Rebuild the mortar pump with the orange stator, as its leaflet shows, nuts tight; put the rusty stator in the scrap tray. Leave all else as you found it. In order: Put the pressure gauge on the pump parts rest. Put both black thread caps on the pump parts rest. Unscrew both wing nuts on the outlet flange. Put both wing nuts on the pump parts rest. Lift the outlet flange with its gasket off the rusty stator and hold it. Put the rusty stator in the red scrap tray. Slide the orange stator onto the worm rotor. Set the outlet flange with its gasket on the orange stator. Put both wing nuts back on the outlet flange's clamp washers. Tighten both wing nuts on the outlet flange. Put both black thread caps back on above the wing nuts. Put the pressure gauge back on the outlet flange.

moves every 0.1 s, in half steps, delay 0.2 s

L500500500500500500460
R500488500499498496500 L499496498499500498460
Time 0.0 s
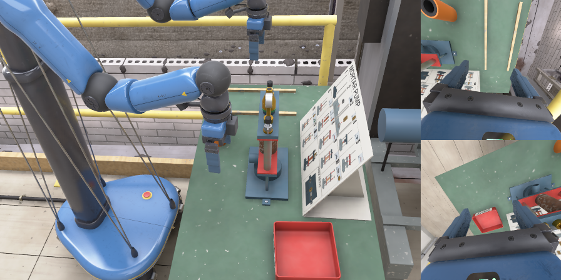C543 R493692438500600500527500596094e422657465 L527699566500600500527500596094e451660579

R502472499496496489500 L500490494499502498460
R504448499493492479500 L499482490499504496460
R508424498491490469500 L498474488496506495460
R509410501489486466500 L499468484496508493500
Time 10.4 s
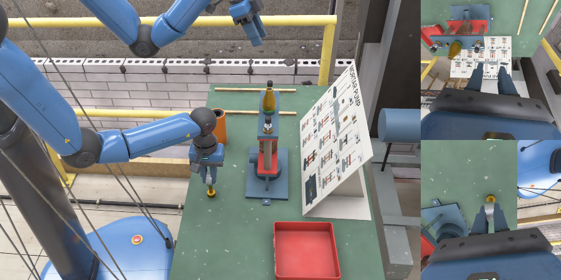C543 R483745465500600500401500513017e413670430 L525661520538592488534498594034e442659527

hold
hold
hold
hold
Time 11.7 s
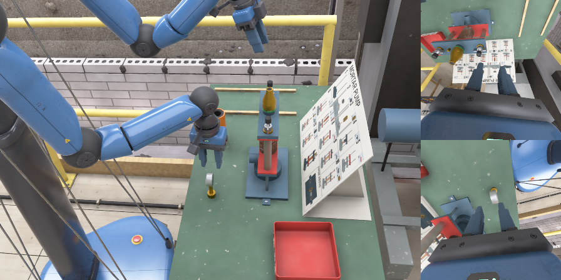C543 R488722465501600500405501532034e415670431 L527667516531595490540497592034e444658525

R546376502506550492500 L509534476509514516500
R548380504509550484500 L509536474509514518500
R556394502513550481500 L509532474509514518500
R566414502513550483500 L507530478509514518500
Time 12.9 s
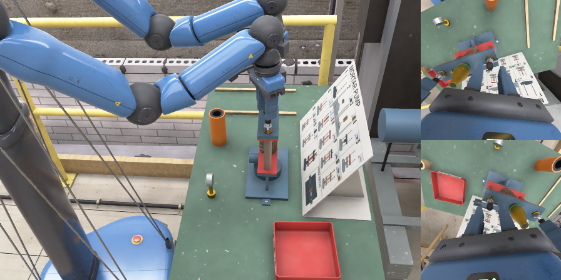C543 R526684465500600500464500593034e453648441 L531685505500600500559500581034e456648518

R498522500 L498520500
R500508500 L500506500
hold
hold
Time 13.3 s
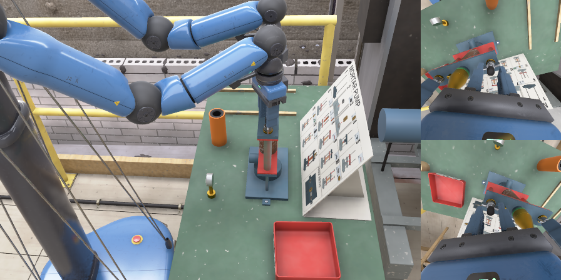C543 R526689465500600500464500593023e452648440 L531689505500600500559500581019e455649518

hold
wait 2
R500484502 L500484500
R498468500 L500468500500500498500
R492462494500500496500 L490462502498500494500
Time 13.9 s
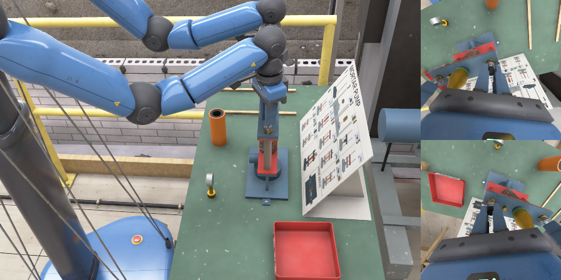C543 R526689465500600500464500593015e452648440 L531689505500600500559500581015e455649518

R481470487502500492500 L478468503498500488500
R463482475505500484500 L458482504497500482500
R445492462507500478500 L440494506497500478500
R424500447507500478500 L420506507497500482500
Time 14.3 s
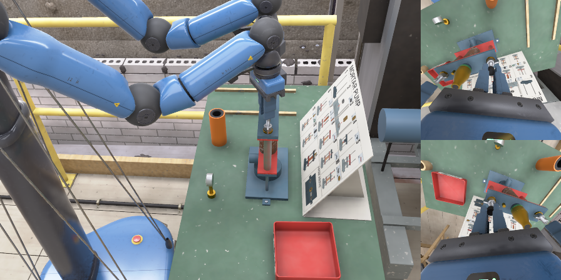C543 R522682462507600502464501593015e447653438 L527682506509600498559496581015e449654519

R412508437505500482500 L410520505498500490500
R414530439500500492500 L414546503500500502500
R424558445496500506500 L424572499503500514500
R438588454493500524500 L436596494503500526500
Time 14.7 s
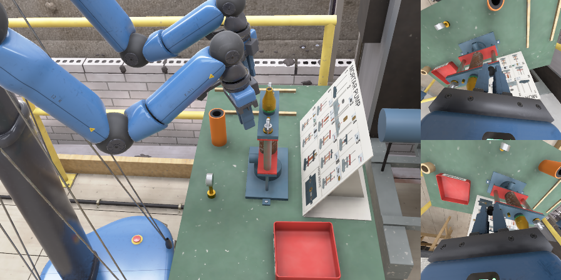C543 R507683452520598506464502593015e426667429 L511685507518598497558492581015e429666522

R449608462491500532500 L444612490505500528500
R457620466493500526500 L450618488503500518500
R461624467496500512500 L450618488
R461622467 L447616486500500500500
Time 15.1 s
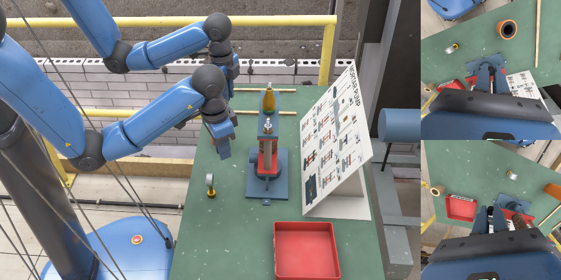C543 R493703442503600501464500593015e416670425 L497707505501600500559499581015e419669522

R459620467500500500500 L445614486
R461620469 L447614486
R465620471 L452612488
R471610473 L458600490
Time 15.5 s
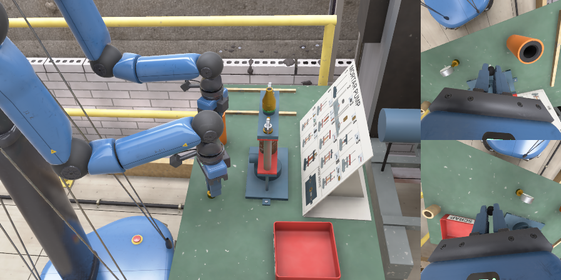C543 R485731435499600500464499593015e406672422 L485733502500600500559500581015e408672524

R475594477 L466586491
R483570485 L476566493
R490552492 L488548496
R496536496 L496534498
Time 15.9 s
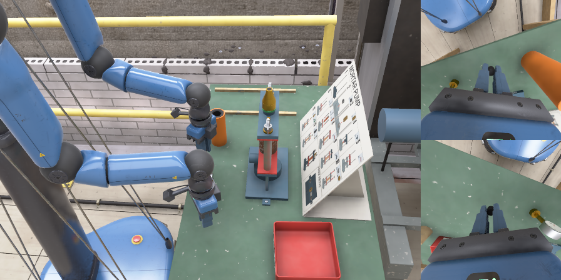C543 R478755429499600500464499593015e402673421 L476755500500600500559500581015e404673525

R500526500 L498526500
R502514500 L500516500
R500506500500500500519 L500506500500500500519
L500500500
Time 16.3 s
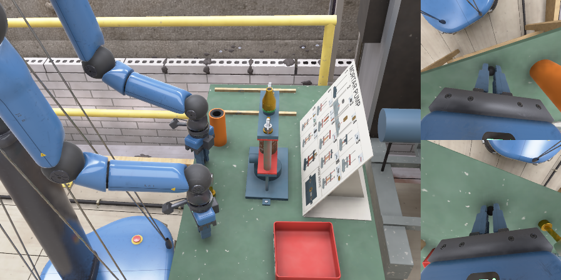C543 R478761429500600500464500593015e404673421 L476761500500600500559500581015e406672524

hold
hold
hold
hold
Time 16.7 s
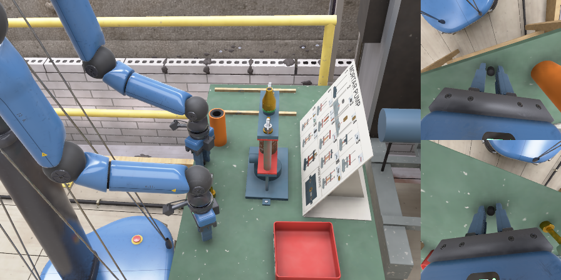C543 R478762429500600500464500593034e404673422 L476762500500600500559500581034e406672524

hold
hold
R500486500 L500486500
R502470500500500500520 L502470502500502500520
R506452504500498500500 L506454504500508500500
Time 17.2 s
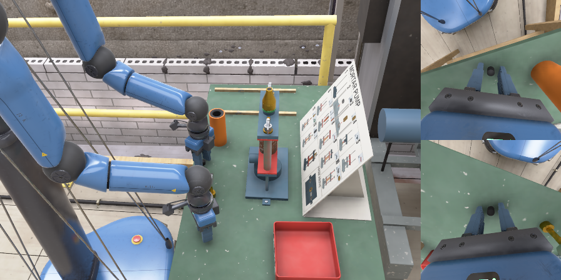C543 R478760429500600500464500593034e404673421 L476761500500600500559500581034e406672524

R510434510500494500500 L514438507500516502500
R521412517500488500500 L531416515500532502500
R531392523500484500500 L547398520500548500500
R539378527500480500500 L555386524500554500500
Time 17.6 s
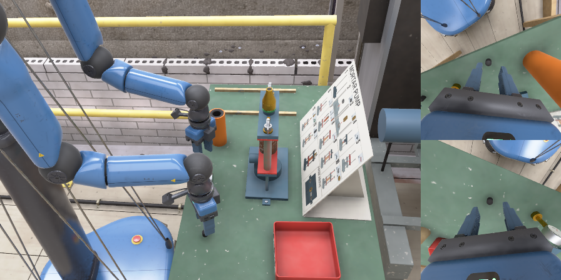C543 R481743431500600500458500591054e402673421 L481744502500600500573500568054e405673525

R541372529500480500500 L557380524500558500500
R539370529500480502500 L557378526500560500500
R541368529500478500500 L557376526502560500500
R545370530502478488500 L559376526502560496500
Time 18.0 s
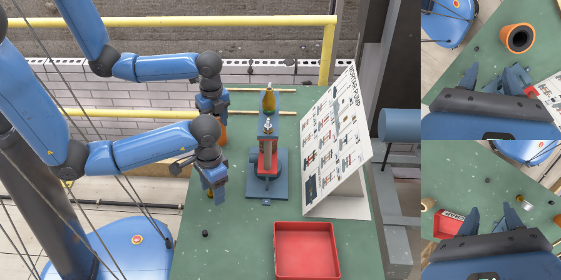C543 R489719437500600500446500584054e410672423 L491721507500600499593500536054e414671524

R549374532503478478500 L561378524502560488500
R559392538503478478500 L567390522501562482500
R572416545501478482500 L573406515503564480500
R586448551500480496500 L584434507506556488500
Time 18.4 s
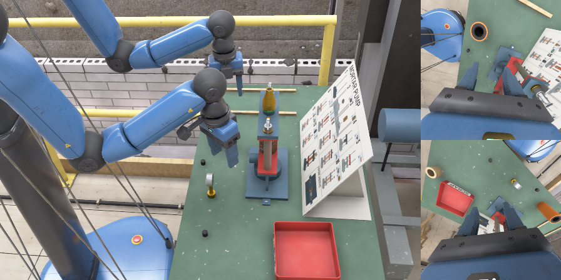C543 R502690445515599503432508573054e421668427 L507692512510599498598490485054e427667523

R594474555496482510500 L594462499506546502500
R588492551495484518500 L592484495507540516500
R571502539493488522500 L576500493505534524500
R545512526495492516500 L550512492503524516500
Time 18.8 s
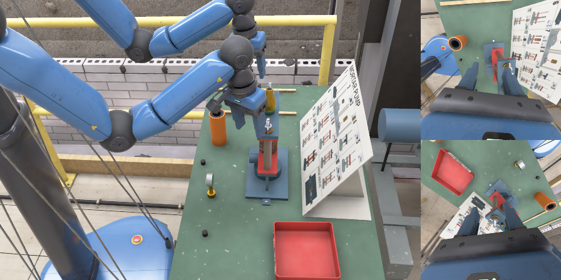C543 R520685456506600501423504563054e442657434 L526685512505600499587496451054e446657522

R521520515498494506500 L524520495502512504500
R504528506 L506526498
R498528500 L496528498500502498500
R496526498 L496528500
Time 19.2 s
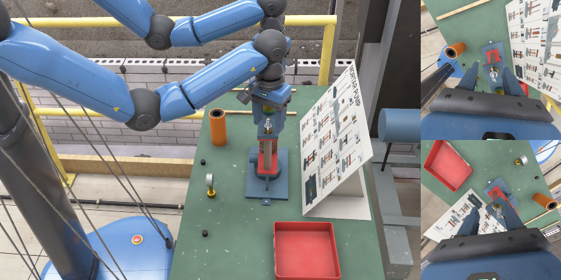C543 R525689459500600500420500560054e451650437 L532689511500600500583501444054e455650521

R500524500 L500524500
L502514500
R502504500
L500500500
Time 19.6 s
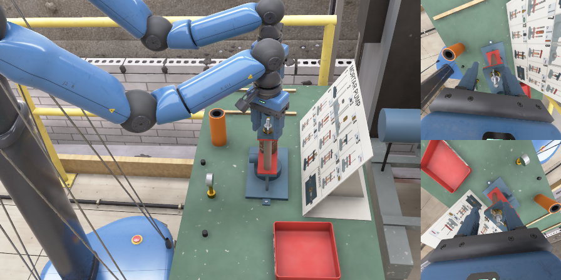C543 R525694459500600500420500560054e449651437 L531694511500600500583500444054e453651521

hold
R498498500
hold
R500500500500500502500 L500498500
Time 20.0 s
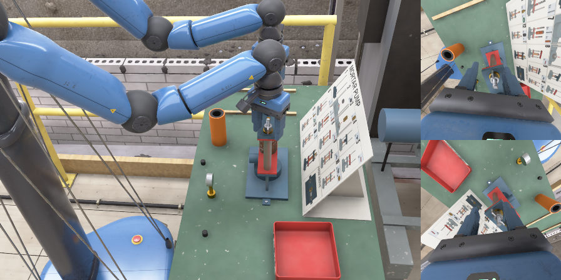C543 R525694459501600500420501560054e449651437 L531694511500600500583500444054e453651521

hold
L500498498
hold
hold
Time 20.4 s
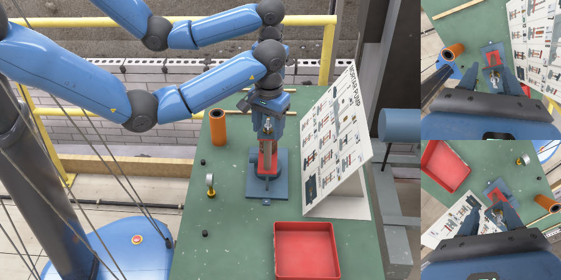C543 R525694459500600500420500560054e450651437 L531694511500600500583500444054e453651521

hold
R501498484 L497500518
R507500468 L491500532
R523500469 L475500529
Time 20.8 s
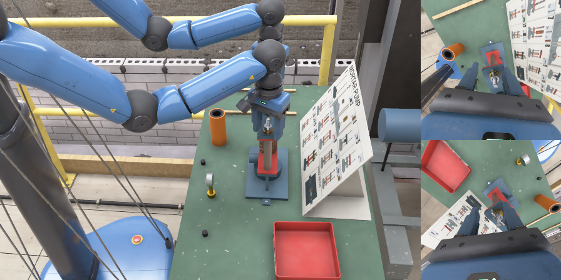C543 R525694457500600500420500560054e450651436 L531694512500600500583500444054e453651521

R537500483 L459500516
R546498502 L450500496
R551496522 L449500476
R542496542 L460500455
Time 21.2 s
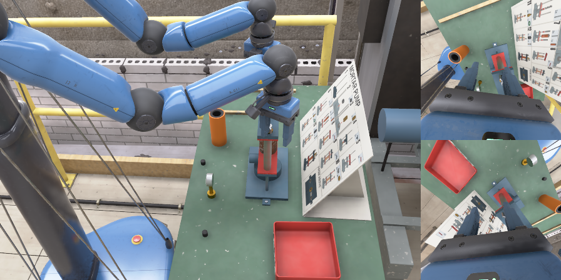C543 R532694454499600500420499560054e456646435 L524694516501600500583500444054e447656523

R528498553 L474502445500500502500
R508500554 L494500446
R488500546 L514498455
R467500527 L535498473
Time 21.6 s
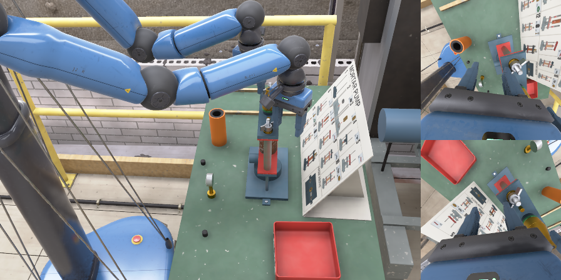C543 R538694465499600499420500560053e462637441 L519694504500600501583500444054e443659519

R452500508 L546498492
R447500484 L549498518
R451500464 L544498540
R466502447 L530498553
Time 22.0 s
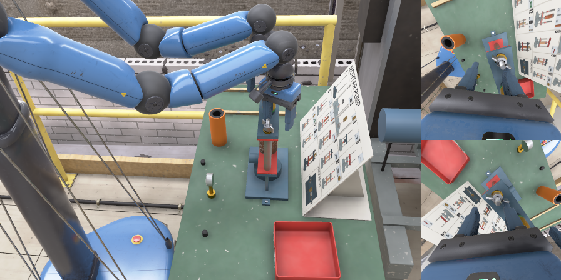C543 R530694466500600500420500560053e455646441 L527694504499600500583501444054e450653518

R484502443 L510500558
R506500452 L488500548
R527500463 L471500533
R542498486 L456500510
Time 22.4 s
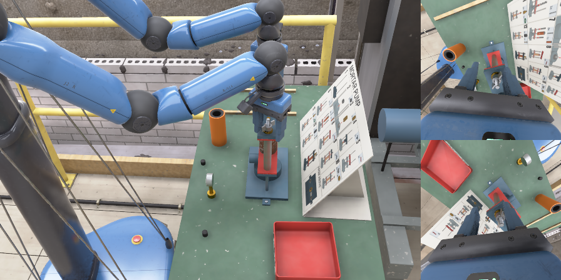C543 R526694455500600500420500560054e450651435 L530694515500600500583500444054e452652522

R550498508 L450500488
R547498530 L453500466
R538498547 L464500451
R518498555 L482500445
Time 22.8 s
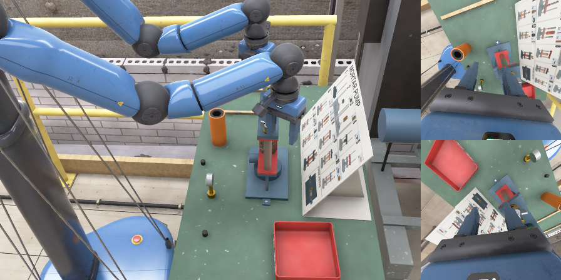C543 R537694457499600500420499560054e459642437 L519694512500600500583500444054e444658522

R498498552 L502500448
R477498539 L525500463
R461498519 L539500481
R452500498 L548498504
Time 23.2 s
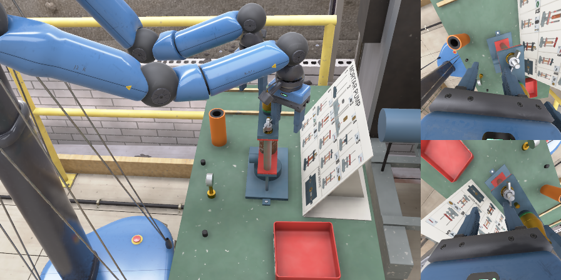C543 R535694467500600500420500560053e461639442 L521694502500600501583501444054e445657518

R449502476 L549498526
R458502456 L538498547
R472502445 L522498557
R494500446 L500498554
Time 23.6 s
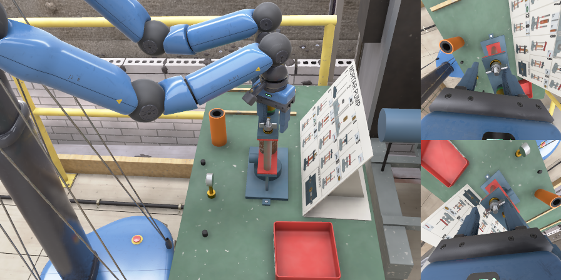C543 R527694462500600500420500560054e452649439 L530694507499600500583501444054e453651519

R512500456 L482498543
R533500473 L463500523
R546498492 L452500504
R549498518 L451502480
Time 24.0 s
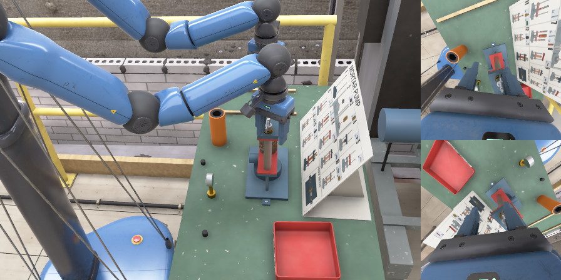C543 R529694453500600500420500560054e453649435 L527694516500600500583500444054e449654523

R545498538 L456500460
R530498551 L470500447
R512498556 L490500444
R490500548 L512500454
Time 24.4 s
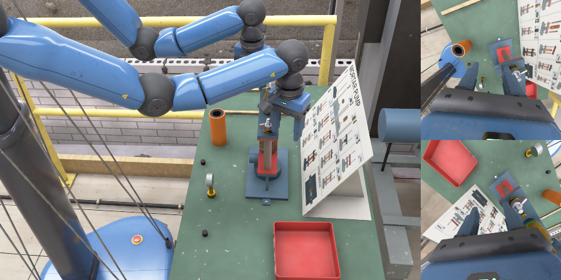C543 R538694462499600500420500560054e461639439 L518694507500600500583500444054e442659521

R471498533 L531498467
R454500512 L544498490
R450500488 L549498514
R453502466 L545498536
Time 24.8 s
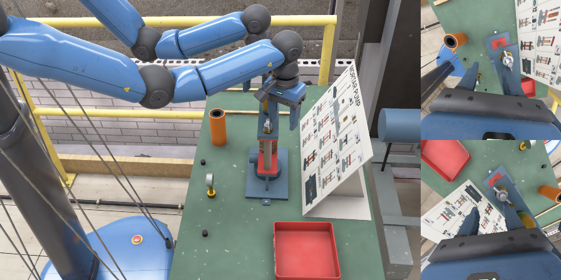C543 R532694467500600500420500560053e458642442 L525694503499600500583501444054e448655517

R462502451 L534498551
R480502445 L514500558
R500500448500500500500 L494500550
R523498461 L473500535
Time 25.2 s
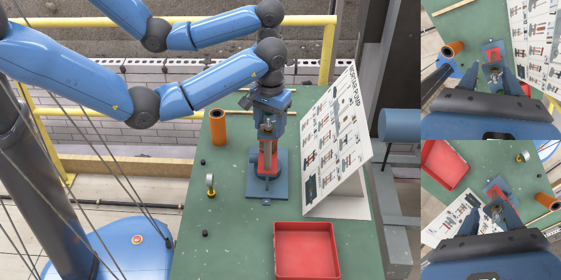C543 R526694457500600500420500561054e450651437 L530694513500600500583500444054e453651521

R539498479 L457500518
R550498504 L450500492
R551498526 L451500470
R540498545 L464500451
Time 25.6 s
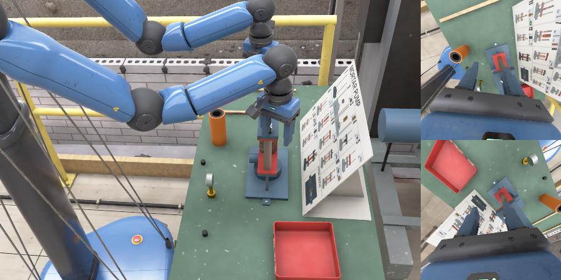C543 R533694454500600500420500561054e456646435 L523694516500600500583500444054e446657523

R524498555 L478500445
R502498552 L500500448
R482498543 L520500457
R463500523 L537498479
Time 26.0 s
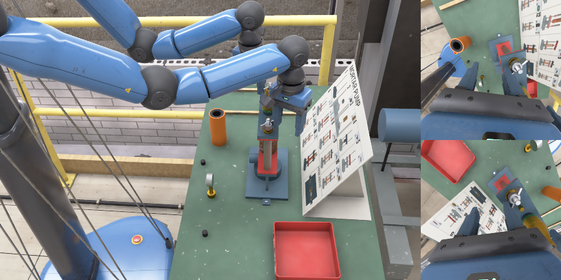C543 R538694464500600500420500560054e462638441 L518694505500600500583500444054e443658519

R452500504 L546498498
R449502478 L549498524
R455502462 L542498541
R470502459 L526498543
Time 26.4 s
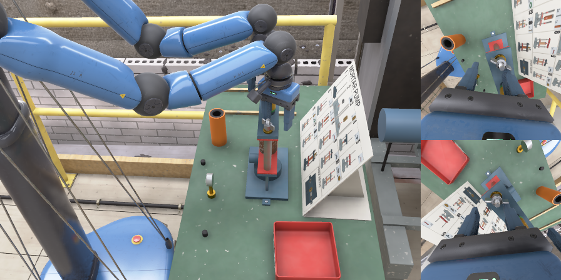C543 R529694465501600500420500560054e454646441 L527694504499600500583501444054e451653518

R487500466 L509498534
R497500482 L501500518
R500500494
hold
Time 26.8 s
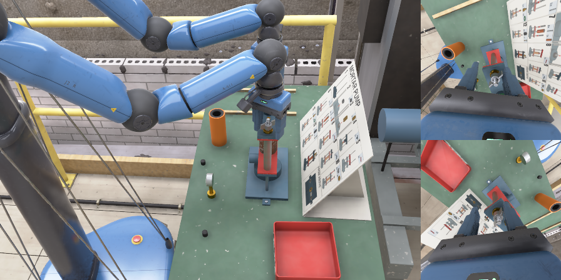C543 R526694459500600500420500560054e450651437 L531694511500600500583500444054e453651521

hold
hold
R501498524 L499500476
R500498544500500500460 L500500454500500500460
R499498534500500500460 L503498466500500500460
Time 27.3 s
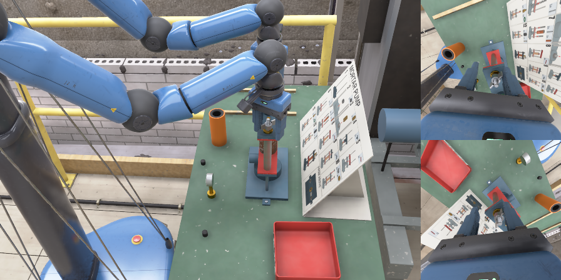C543 R526694462500600500420500561054e450650438 L531694508500600500583500444054e453651520

R498500512500500500460 L502498488500500500460
R500500502500500500460
R500500500500500500473
L498500502500500500471
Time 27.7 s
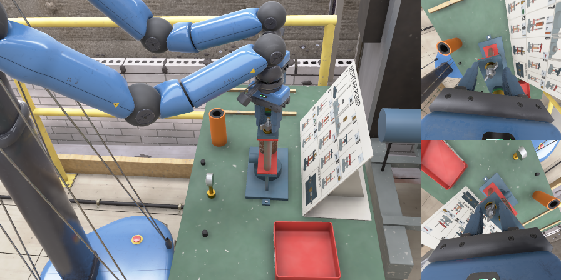C543 R526694465500600500420500561022e451649440 L531694505500600500583500444040e454650518

hold
hold
R500498500500492500500 L500498500500492500500
R500498500500456500500 L500498500500456500500
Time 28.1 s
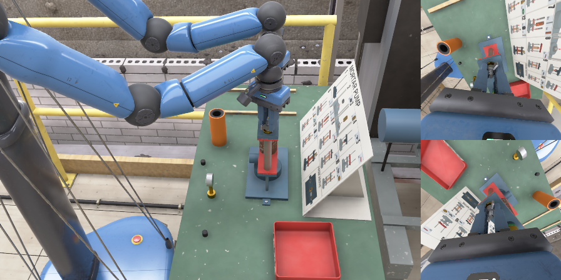C543 R526694465500600500421500561018e451649440 L531694505500600500583500444019e454650518

R500498500500416500500 L500498500500416500500
R500498500500398500500 L500498500500398500500
R500498500500396500500 L498498500500396500500
R500498500500394500500 L498498502500394500500
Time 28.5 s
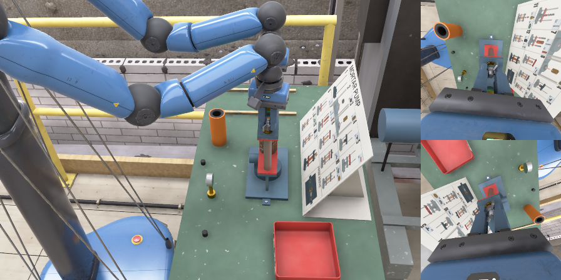C543 R526694465500600500401500512018e451649440 L531694505500600500600500493019e454650518

R500498500500394500500 L498498502500394500500
R500498500500394500500 L498498500500394500500
R498498500500402500500 L498500500500402500500
R498498500500440500500 L500500500500440500500
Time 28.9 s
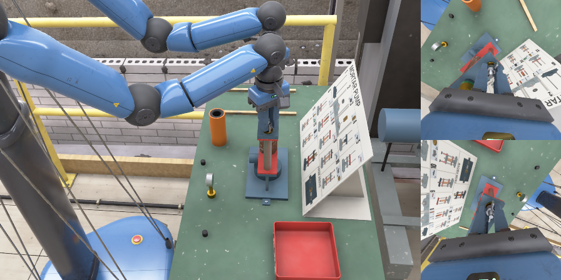C543 R526694465500600500422500437018e451649440 L531694505500600500574500567019e453650518

R498500500500480500500 L500500500500480500500
R500500500 L498498500500496500500
hold
hold
